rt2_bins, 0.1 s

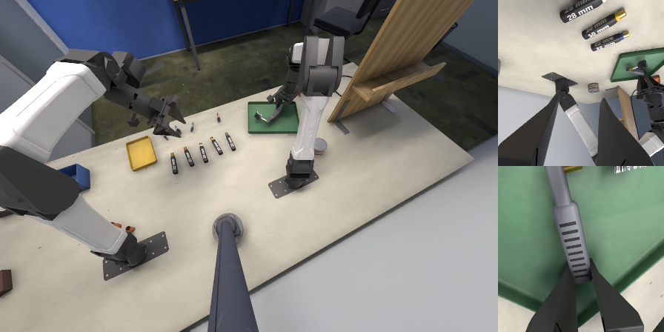R 396 -424 27, 6 5 -100, 89 45 8, 21. L 328 18 189, -28 -63 -72, 76 -61 24, 48. Camera -102 -28 626, 42 -20 -88, -43 -90 0

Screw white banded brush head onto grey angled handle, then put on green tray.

0 128 128 126 128 128 128 200 128 128 128 128 128 128 92
